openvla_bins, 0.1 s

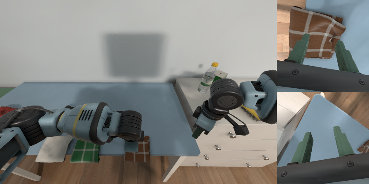R 249 165 437, -1 77 64, -70 45 -55, 40. L -23 228 480, 1 61 79, 3 -79 61, 50. Base. Head 0 40. Camera 1340, 0 -77 -64

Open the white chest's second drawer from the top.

128 128 128 128 128 128 93 124 125 127 140 129 128 115 128 128 128 128 128
